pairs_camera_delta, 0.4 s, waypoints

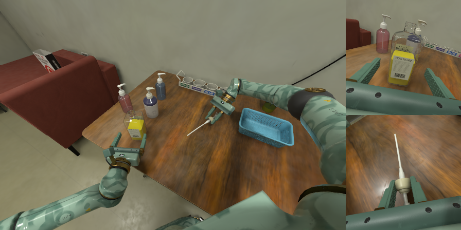R 200 25 669, -55 79 29, -58 -60 55, 31. L -176 93 543, 5 -65 76, 100 5 -2, 100. Base. Head -20 48. Camera 555, 0 -67 -74

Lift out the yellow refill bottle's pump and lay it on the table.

R: position x=+0 y=+12 z=+14 rotation rx=+0.4 ry=+0.2 rz=-0.1 grip=-7 | L: position x=+0 y=+0 z=+0 rotation rx=+0.1 ry=+0.0 rz=+0.0 | head pan=+0.2 tilt=+0.0
